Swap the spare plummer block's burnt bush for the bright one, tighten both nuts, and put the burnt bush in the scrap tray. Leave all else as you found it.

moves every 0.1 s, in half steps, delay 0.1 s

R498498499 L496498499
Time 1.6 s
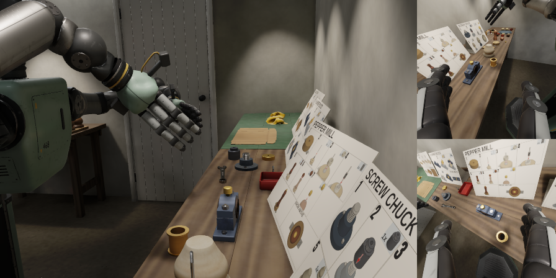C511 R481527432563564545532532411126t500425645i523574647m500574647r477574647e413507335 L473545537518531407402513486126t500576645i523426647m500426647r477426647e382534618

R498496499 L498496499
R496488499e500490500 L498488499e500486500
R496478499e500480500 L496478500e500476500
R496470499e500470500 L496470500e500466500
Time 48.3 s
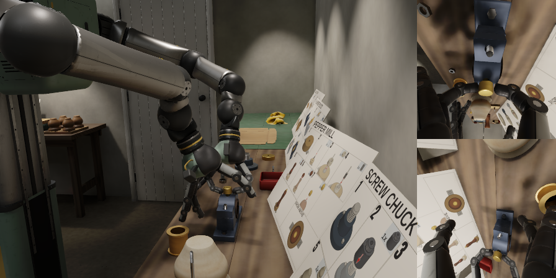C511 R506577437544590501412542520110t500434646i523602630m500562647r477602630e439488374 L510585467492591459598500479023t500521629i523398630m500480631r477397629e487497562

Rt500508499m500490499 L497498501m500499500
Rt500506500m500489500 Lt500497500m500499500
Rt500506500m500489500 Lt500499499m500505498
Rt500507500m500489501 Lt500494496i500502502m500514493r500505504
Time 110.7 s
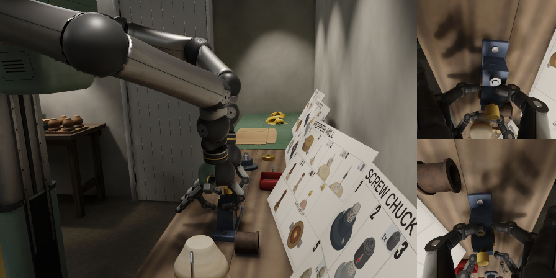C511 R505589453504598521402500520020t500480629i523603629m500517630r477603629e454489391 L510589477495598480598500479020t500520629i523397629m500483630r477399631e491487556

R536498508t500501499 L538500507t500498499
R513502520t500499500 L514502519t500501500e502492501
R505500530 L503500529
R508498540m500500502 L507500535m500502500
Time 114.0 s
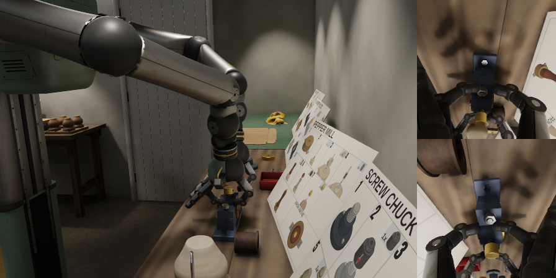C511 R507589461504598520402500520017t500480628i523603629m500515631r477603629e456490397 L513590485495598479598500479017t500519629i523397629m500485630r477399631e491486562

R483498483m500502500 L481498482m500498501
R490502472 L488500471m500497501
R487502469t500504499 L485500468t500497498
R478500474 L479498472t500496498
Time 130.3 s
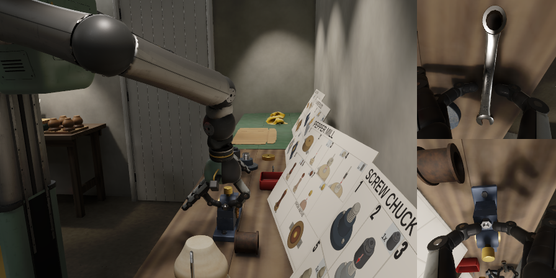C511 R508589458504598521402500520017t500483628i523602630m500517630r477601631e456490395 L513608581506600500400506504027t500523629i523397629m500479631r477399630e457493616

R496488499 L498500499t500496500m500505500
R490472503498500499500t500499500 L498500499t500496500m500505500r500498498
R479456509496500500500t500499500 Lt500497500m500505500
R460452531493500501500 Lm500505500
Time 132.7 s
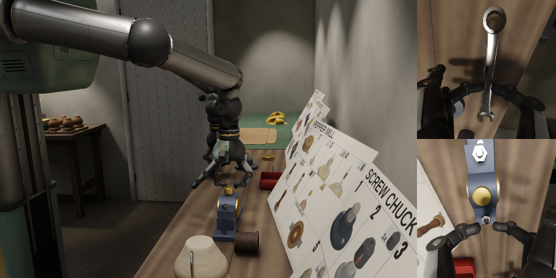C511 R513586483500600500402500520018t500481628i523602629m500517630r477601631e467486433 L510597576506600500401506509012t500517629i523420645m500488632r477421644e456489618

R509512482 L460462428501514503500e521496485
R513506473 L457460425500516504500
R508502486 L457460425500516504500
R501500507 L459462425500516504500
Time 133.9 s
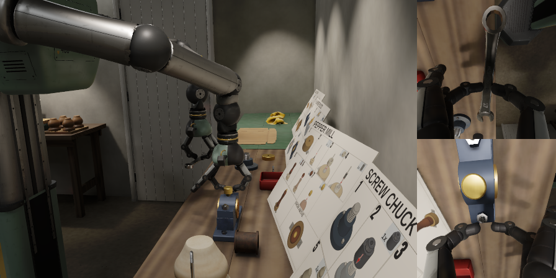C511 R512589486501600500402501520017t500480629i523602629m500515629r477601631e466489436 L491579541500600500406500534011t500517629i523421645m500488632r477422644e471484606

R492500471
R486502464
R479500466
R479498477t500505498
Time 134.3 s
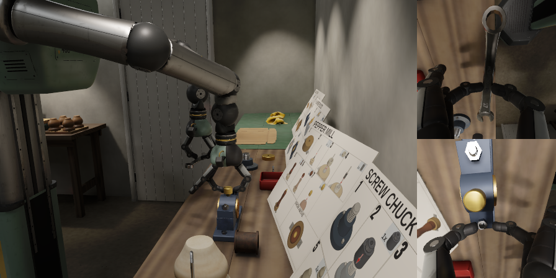C511 R510589481501600500402501520023t500477630i523602629m500517630r477601631e466489428 L491579541499600500406499534011t500517629i523421645m500488632r477422644e471484606

R510498487t500506498
R542500493
R536500508t500501500
R512500520
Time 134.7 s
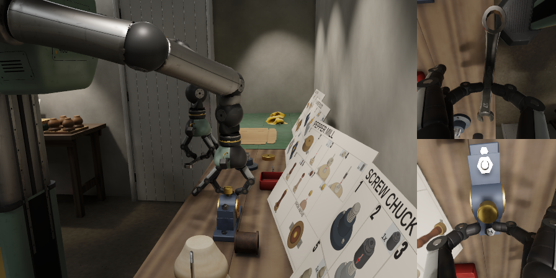C511 R515589479500600500402500520020t500482628i523602629m500520631r477601631e466488433 L490579541500600500406499534011t500517629i523421645m500488632r477422644e471484606

R503498525
R507496526
R512498520t500499500m500493497
R511498511m500493497
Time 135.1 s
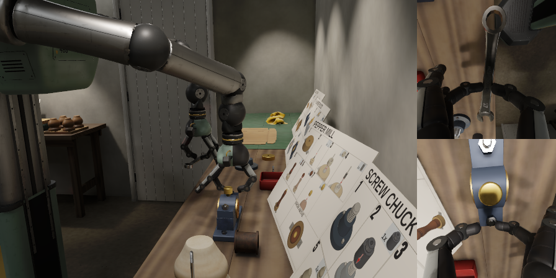C511 R516589484500600500402500520023t500481629i523602629m500522632r477601631e466489437 L490579541499600500406499534011t500517629i523421645m500488632r477422644e471484606

R494496493
R474496483m500498499
R472496483m500501501
R480498481
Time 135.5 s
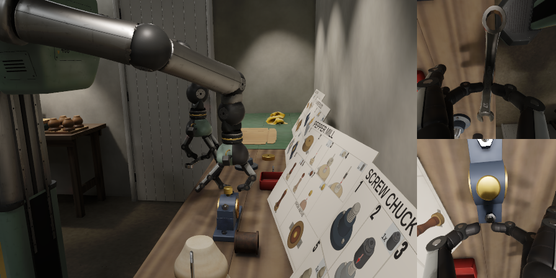C511 R515589485501600501402501520017t500481629i523602629m500515629r477601630e466489435 L491579541499600500406499534011t500517629i523421645m500488632r477422644e471484606

Rm500503502
R493500495m500504502
Rm500504502
R496502500m500504503
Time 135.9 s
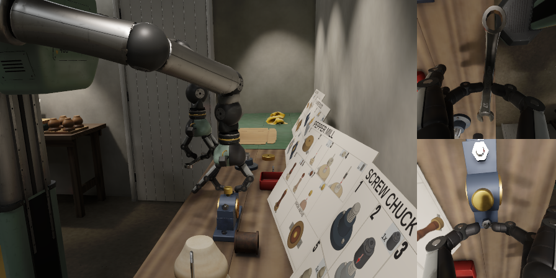C511 R513589482501600500402501520019t500480629i523602629m500517630r477601630e466489433 L490579540500600500406499534011t500517629i523421645m500488632r477422644e471484606

Rm500501500
Rm500499499
Rm500499499
hold
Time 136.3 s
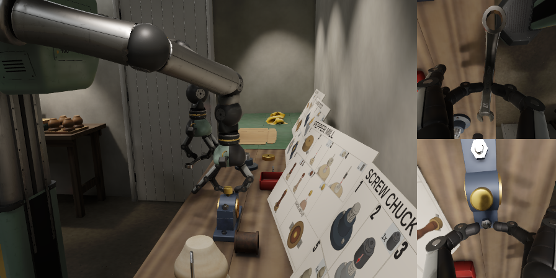C511 R513589483500600500402500520020t500480629i523602629m500518630r477601630e466489433 L491579541499600500406499534011t500517629i523421645m500488632r477422644e471484606

R497496497
R497496497
hold
hold
R495494496
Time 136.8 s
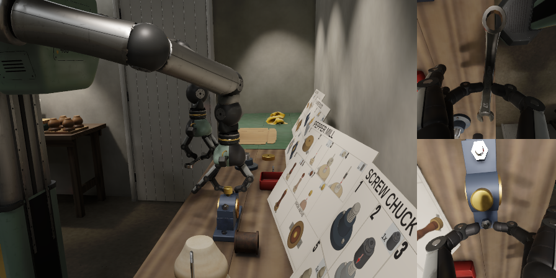C511 R513589483500600500402500520020t500480629i523602629m500518630r477601630e466489433 L491579541499600500406499534011t500517629i523421645m500488632r477422644e471484606

R496486494 L493496495
R497468492 L477498482501504498500e513490490
R494452489502500501500 L458498466499508497500e520490478
R482442469506498500500e503462439 L439498448498512499500e530486462
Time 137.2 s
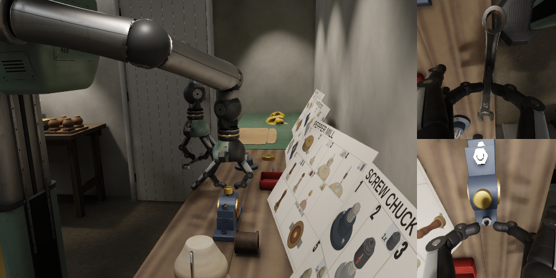C511 R513583481500600500402500520020t500480629i523602629m500518630r477601630e467485429 L486579537500600500407500537011t500517629i523421645m500488632r477422644e473482604

R469440447509498499500e496448406 L427500439500514500500e537496450
R461446426510498497500e485454393 L426500427501514498500e546504432
R455460418509498499500 L430502423498516499500e546502417
R454470415508498501500 L436502417498518499500e549498399
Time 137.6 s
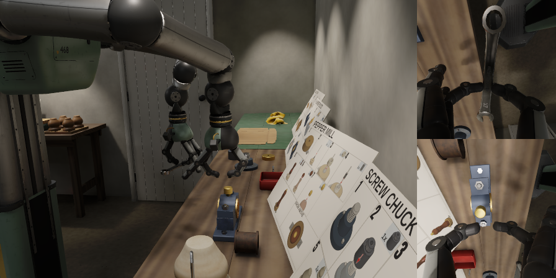C511 R507573470502600506402501519020t500480629i523602629m500518630r477601630e465478412 L473580524501600499411501545011t500517629i523421645m500488632r477422644e480482594

R455474418506498500500 L445502416500518500500e545498387
R454478415506498500500 L454502411499518497500e537502379
R452482414506498500500 L464502406499518497500
R450484414504498500500 L475502402498518499500
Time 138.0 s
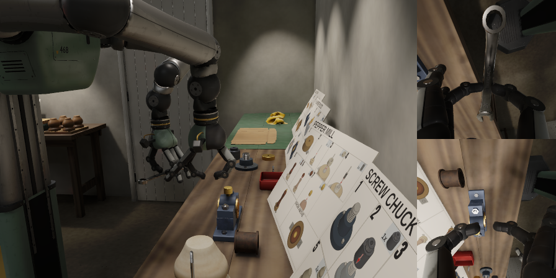C511 R497568451502599511402500517020t500480629i523602629m500518630r477601630e456474389 L462581505502600498418503557011t500517629i523421645m500488632r477422644e490482570

R452486414504498500500 L486502400498518499500e509488385
R452488414504498501500 L499502400499518497500e505478390
R452488414506498500500 L510500399499518497500e495490403
R452490416 L518502402498518499500e489500418
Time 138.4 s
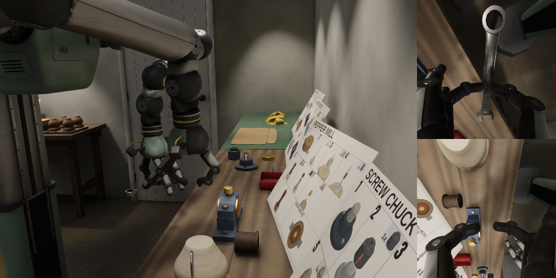C511 R486565430503599516401500516020t500480629i523602629m500518630r477601630e436472367 L461582480503600498428504569011t500517629i523421645m500488632r477422644e491482540

R453492417504500500500 L526502407496516499500e487500430
R453492417504500500500 L537500407497516497500e485494429
R453492419504498500500 L542500411499516497500e482496432
R453492417504498500500 L546500413499514497500e479496434
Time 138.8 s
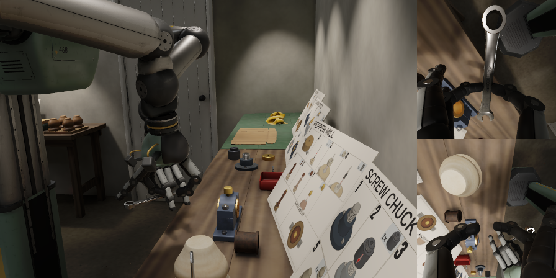C511 R477563413503598519401500515020t500480629i523602629m500518630r477601630e422471358 L467583461503600497436505577011t500517629i523421645m500488632r477422644e489481528

R453494417506498500500 L549500416497512497500e476504437
R452496416506498500500 L553500420497512497500
R452494416504498500500 L552500428496512499500
R453496419506498500500 L538504448498510499500
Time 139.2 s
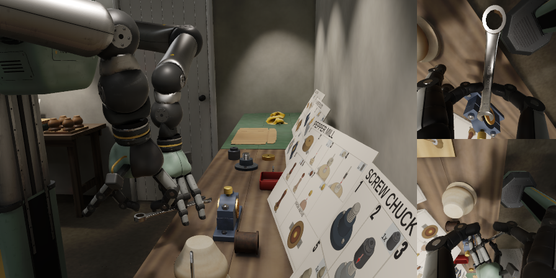C511 R467563394503597524401500514020t500480629i523602629m500518630r477601630e403469351 L478583443504600496444506582011t500517629i523421645m500488632r477422644e484481514

R457496425507498499500 L525508469499506497500
R463496436507498499500 L512512485
R473498455507498499500 L503512497
R484498476 L501508503
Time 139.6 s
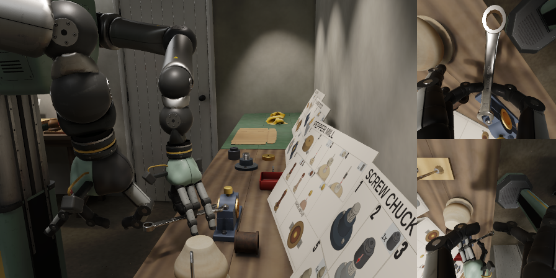C511 R458562378504595530401501512020t500480629i523602629m500518630r477601630e386469348 L483586436504600495447506585011t500517629i523421645m500488632r477422644e480483506

R493498495502500501500 L501504503
hold
hold
hold
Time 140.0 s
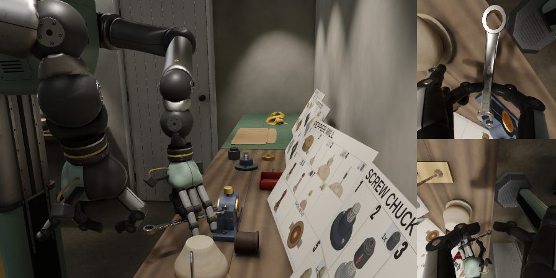C511 R458562377504595531401500512020t500480629i523602629m500518630r477601630e385469348 L484587436505600495447507584011t500517629i523421645m500488632r477422644e479483506

hold
hold
R500498504 L498496506
R501498509 L497498507
hold
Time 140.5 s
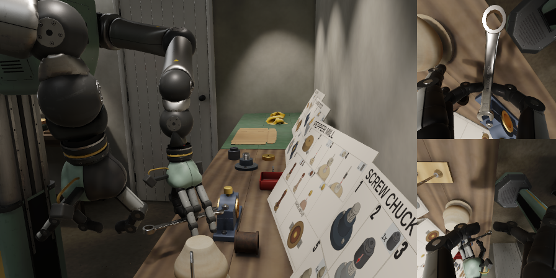C511 R458562377504595531401500512020t500480629i523602629m500518630r477601630e386469348 L483587436505600495447507584011t500517629i523421645m500488632r477422644e480483507

hold
L499496504
hold
L500498504
L503500508
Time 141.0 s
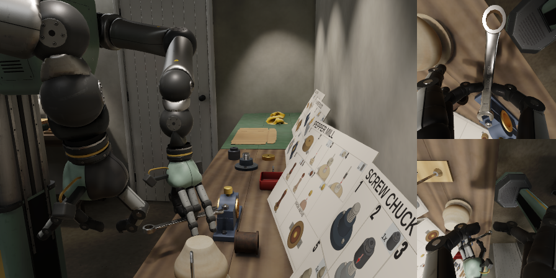C511 R458562377504595531401500512020t500480629i523602629m500518630r477601630e386469348 L483587436505600495447507584011t500517629i523421645m500488632r477422644e480483507

L508502512501498498500
L508502512
L508500512501498498500
L506498513
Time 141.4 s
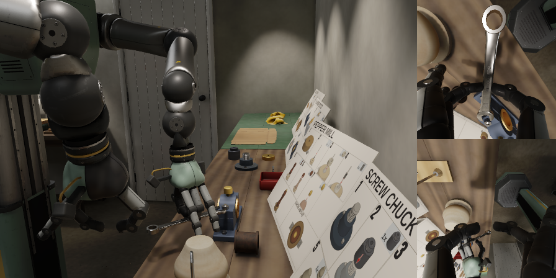C511 R458562377504595531401500512020t500480629i523602629m500518630r477601630e386469348 L486588438506600496446507584011t500517629i523421645m500488632r477422644e480484508

L506498513
L506498511
L506498511
L506496511
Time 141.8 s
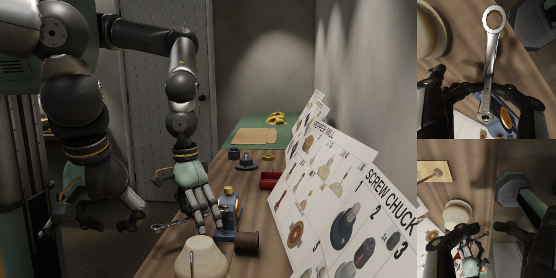C511 R458562377504595531401500512020t500480629i523602629m500518630r477601630e386469348 L487588440506600496446507584011t500517629i523421645m500488632r477422644e481484510

L506496511
L504498510
L503498510
L501498507
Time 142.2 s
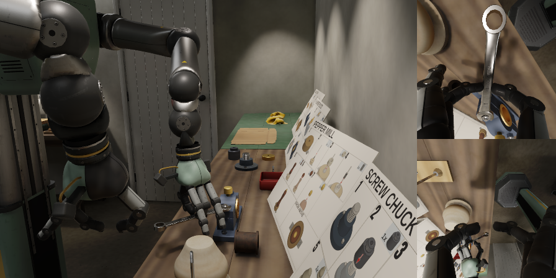C511 R458562377504595531401500512020t500480629i523602629m500518630r477601630e386469348 L489588442506600496446507584011t500517629i523421645m500488632r477422644e482483512

L500496504
hold
L499496504
L499498504
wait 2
L498498506500502500500
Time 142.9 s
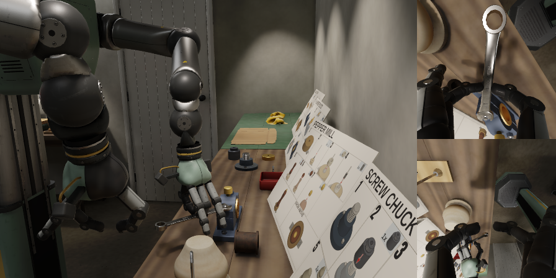C511 R458562377504595531401500512020t500480629i523602629m500518630r477601630e386469348 L489588443506600496446507584011t500517629i523421645m500488632r477422644e482483512

L494498510500510500500
L489496517500520500500
L487496521500526500500
L489498523500526500500e508486512
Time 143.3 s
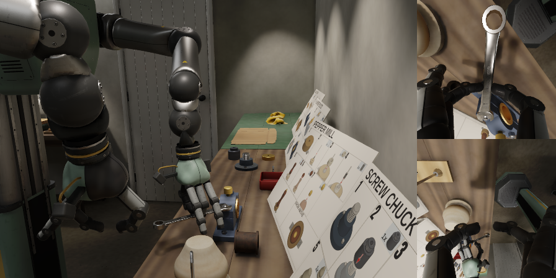C511 R458562377504595531401500512020t500480629i523602629m500518630r477601630e386469348 L488588444506600495452507588011t500517629i523421645m500488632r477422644e483483513

L489498523500526500500
L491498522500524500500
L493498517502516501500i500501500m500515491r500501501
hold
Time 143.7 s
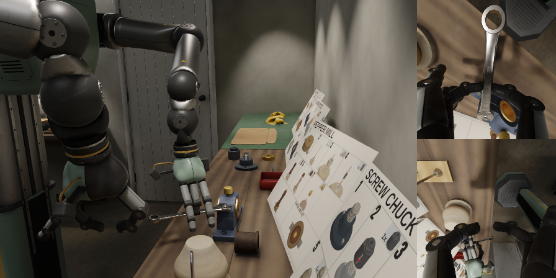C511 R458562377504595531401500512020t500480629i523602629m500518630r477601630e386469348 L486588448505600494472507596011t500516629i523421645m500488632r477422644e486480517

hold
hold
L496496511500506500500
L494496515500514500500
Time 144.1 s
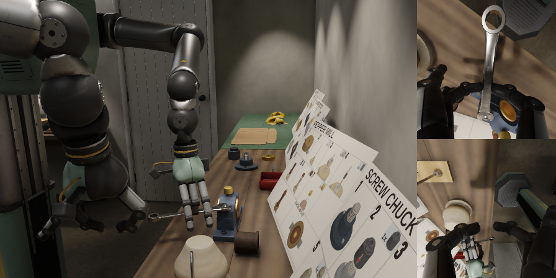C511 R458562377504595531401500512020t500480629i523602629m500518630r477601630e386469348 L486588448504600495473506596011t500516629i523422645m500488632r477422645e486480517

L495498513
L496498509500504500500
hold
hold
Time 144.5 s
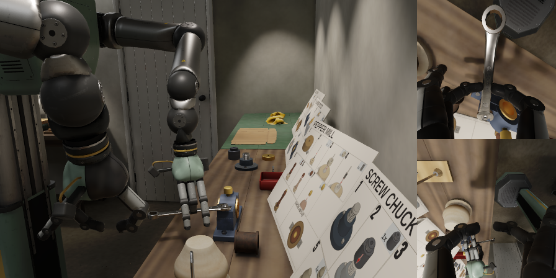C511 R458562377504595531401500512020t500480629i523602629m500518630r477601630e386469348 L486588450504600494479506598011t500516629i523422645m500487632r477422645e486479518

L496498511500508500500
L494498515500514500500
L495498513
hold
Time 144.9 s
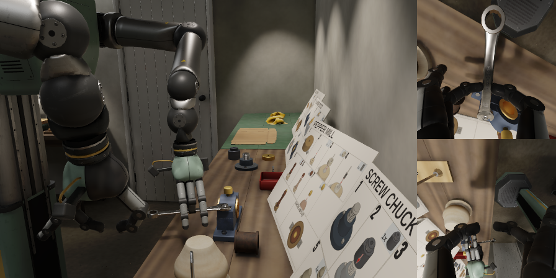C511 R458562377504595531401500512020t500480629i523602629m500518630r477601630e386469348 L485588451504600494485507599011t500516629i523422645m500487632r477422645e487479520

hold
L497498507500504500500
L496498509
L496498509500502500500
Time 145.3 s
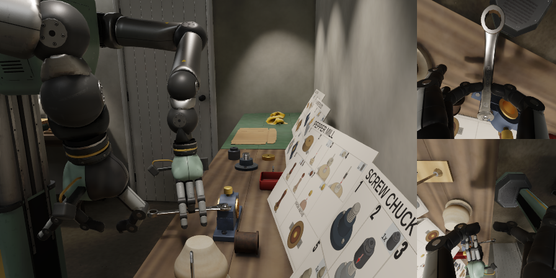C511 R458562377504595531401500512020t500480629i523602629m500518630r477601630e386469348 L485588451504600494487507599011t500516629i523422645m500487632r477422645e487478520

hold
hold
L496498511502506501500
L494498515502512501500
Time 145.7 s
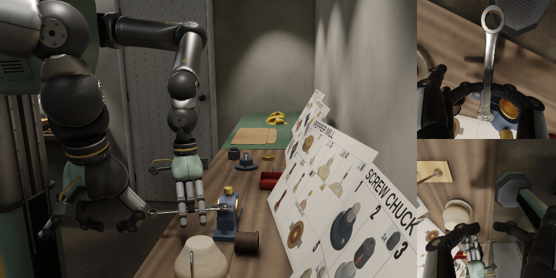C511 R458562377504595531401500512020t500480629i523602629m500518630r477601630e386469348 L485588452504600494488507599011t500516629i523422645m500487632r477422645e487478520

L495498513500508500500
hold
hold
hold
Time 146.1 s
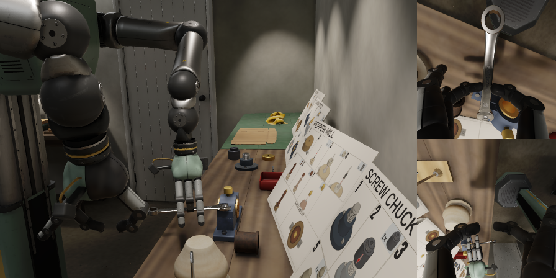C511 R458562377504595531401500512020t500480629i523602629m500518630r477601630e386469348 L485588453503600494493507600011t500516629i523422645m500487632r477422645e488478521

L496498509500506500500
L497498514500510500500
L497498514500508500500
hold
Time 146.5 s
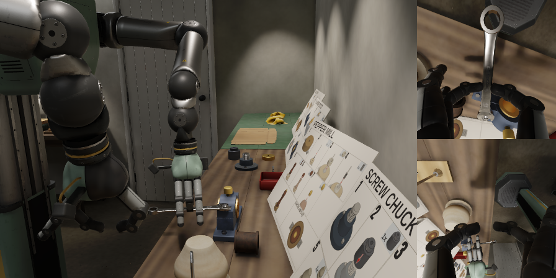C511 R458562377504595531401500512020t500480629i523602629m500518630r477601630e386469348 L485588454503600493497507600011t500516629i523422645m500487632r477422645e488477522

hold
hold
L496498511502506501500
L496498516502512501500
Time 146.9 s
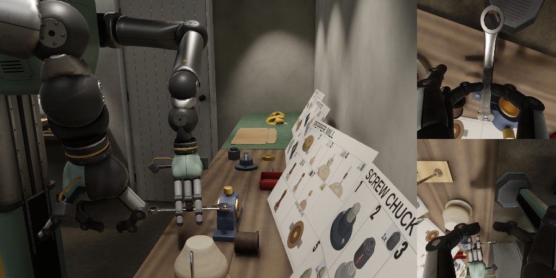C511 R458562377504595531401500512020t500480629i523602629m500518630r477601630e386469348 L485588454503600493499507600011t500516629i523422645m500487632r477422645e488477523

hold
hold
hold
R499506525501500496500t500501500m500498500r500501499 L498498506501498498500
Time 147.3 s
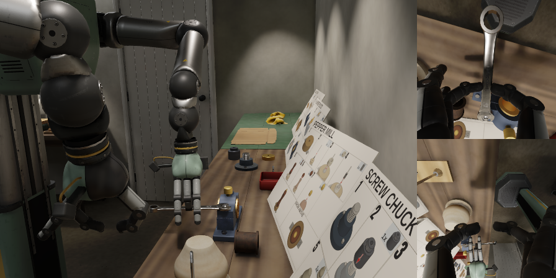C511 R458562377504595531401500512020t500480629i523602629m500518630r477601630e386469348 L485588455502600493503507600011t500516629i523422645m500487632r477422645e488477523

R500516548505500493500t500505500m500495500
R500524569506500490500 L498498506500498500500
R501528584508502486500m500495500
R502532591510502487500t500503500m500495500
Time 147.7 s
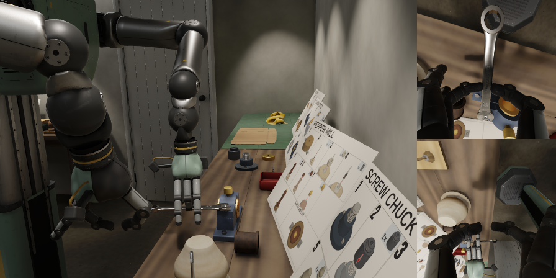C511 R459567388509593534401505512012t500484629i523602629m500514630r477601631e385470348 L485588455502600493502507600011t500516629i523422645m500487632r477422645e488477523

R502532591510502487500t500503500
R502532591510502485500t500503500m500498500e521512502
R502532591510502485500t500501499m500497499
R504532592509502484500t500501500m500499500
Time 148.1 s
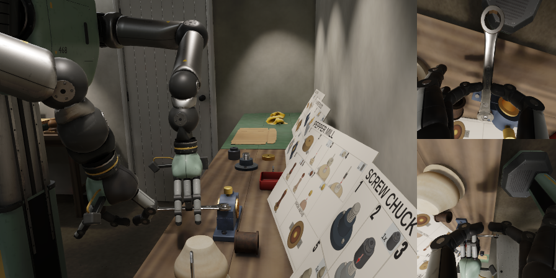C511 R460575411520589542402515514005t500487629i523602629m500510630r477601631e389474349 L485588455502600493502507600011t500516629i523422645m500487632r477422645e488477523

R501534591508502486500
R502534593510502487500t500501500m500501500r500503497
R502534591510502487500
R501528580508500486500t500501500m500501500
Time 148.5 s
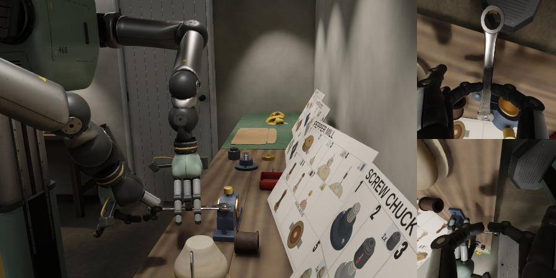C511 R461583430529583547404523517004t500487629i523602629m500510630r477601631e396481351 L485588455502600493502507600011t500516629i523422645m500487632r477422645e488477523

R500524569506500490500
R499520556
R500514543501500496500
R500510539
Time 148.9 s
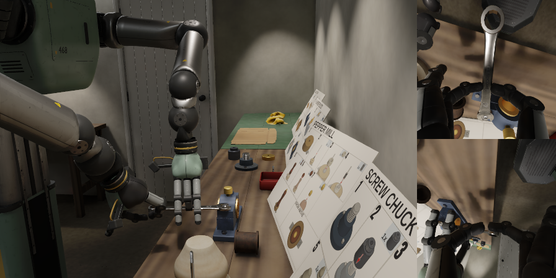C511 R462587442533580550405527518004t500488629i523602629m500510630r477601631e402488353 L485588455502600493502507600011t500516629i523422645m500487632r477422645e488477523

R497510535
R497506525
hold
hold
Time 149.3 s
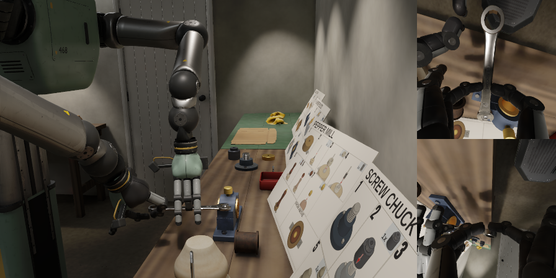C511 R461589447533580550406528518004t500488629i523602629m500510630r477601631e405491355 L485588455502600493502507600011t500516629i523422645m500487632r477422645e488477523

hold
R500498511
R501498520e519502507
R499498523
R500498522498502499500 Lt500493496m500516489
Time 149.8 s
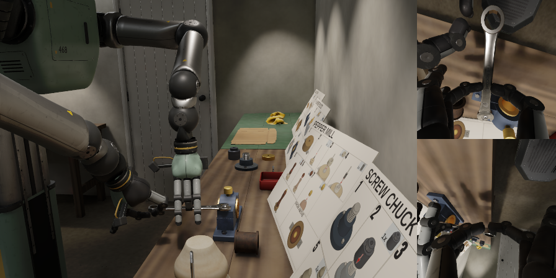C511 R462589449533580550406528518004t500488629i523602629m500510630r477601631e407491356 L485588455502600493502507600011t500516629i523422645m500487632r477422645e488477523

R498498521
R499498519
hold
R498498510m500500501 L499498504
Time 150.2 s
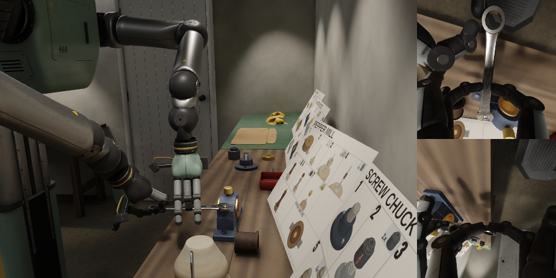C511 R462589453534580549406528518004t500488629i523602629m500510630r477601631e409493357 L485588455502600494502506600011t500516629i523422645m500487632r477422645e488477523

hold
R500498506
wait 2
R500498515500506500500m500501501 L499498508498504499500
R499496523500510500500m500501502 L498498510498508499500
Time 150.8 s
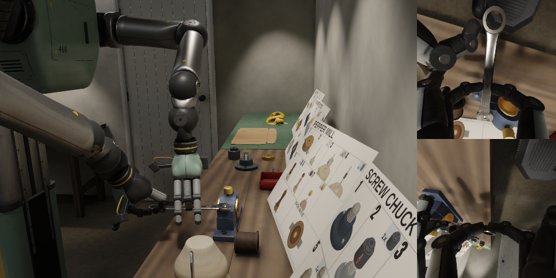C511 R462589453534580549406528519004t500488629i523602629m500509630r477601631e410494358 L485588455502600494502506600011t500516629i523422645m500487632r477422645e488477523

R498496521500508500500m500501502 L498498510500508500500
hold
Rm500501501
hold
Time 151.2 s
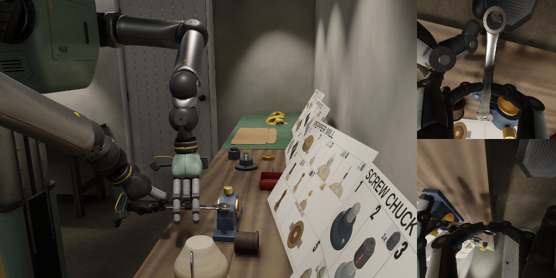C511 R462589455536580547407528523004t500488629i523602629m500510631r477601631e410495358 L485588457502600494507506600011t500516629i523422645m500487632r477422645e489476524

hold
hold
R498498516500506500500m500501501 L499498508498504499500
R499496523500512500500 L498498510498508499500e502490501
